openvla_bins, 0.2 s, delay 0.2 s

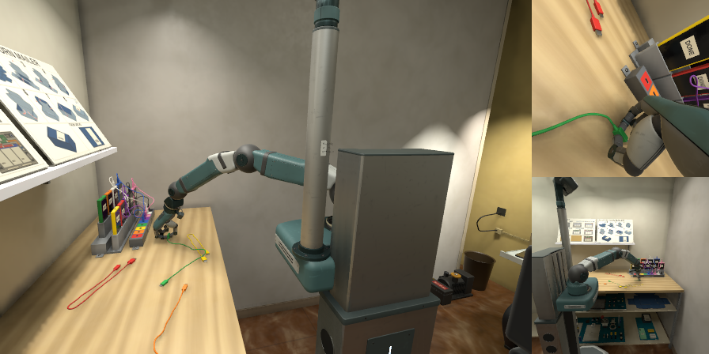R -418 264 1128, 19 83 53, -96 28 -10, 0, tips 18 36 107, 19 55 107, 6 45 62. Base. Camera 501, 3 -98 -20

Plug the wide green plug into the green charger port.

128 128 128 128 128 128 0 128 128 128 128 128 128 128 128 128 128 128 128
